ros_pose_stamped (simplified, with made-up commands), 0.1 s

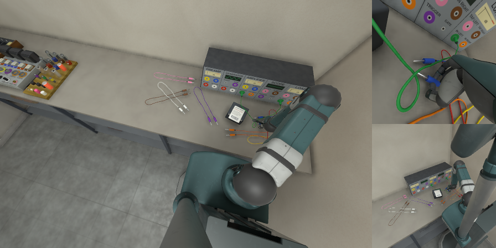R 537 -232 847, 0 1 -100, 88 -48 0, 3, tips 18 34 106, 18 59 108, 7 44 67. Base. Camera -3 188 1778, 40 11 -91, 26 -96 0
pose: {position: {x: 0.5374, y: -0.2320, z: 0.8469}, orientation: {x: -0.859, y: -0.511, z: -0.005, w: 0.003}}
gripper: {position: 0.0026}
thumb: {thumb_x: 0.0179, thumb_y: 0.0339, thumb_z: 0.1056}
index: {index_x: 0.0183, index_y: 0.0590, index_z: 0.1077}
middle: {middle_x: 0.0065, middle_y: 0.0440, middle_z: 0.0667}
base: {forward: 0.0000, left: 0.0000, turn_left: 0.000}

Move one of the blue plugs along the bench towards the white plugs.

pose: {position: {x: 0.5277, y: -0.2296, z: 0.8469}, orientation: {x: -0.892, y: -0.450, z: -0.047, w: 0.023}}
gripper: {position: 0.0000}
thumb: {thumb_x: 0.0179, thumb_y: 0.0359, thumb_z: 0.1046}
index: {index_x: 0.0193, index_y: 0.0550, index_z: 0.1057}
middle: {middle_x: 0.0065, middle_y: 0.0440, middle_z: 0.0637}
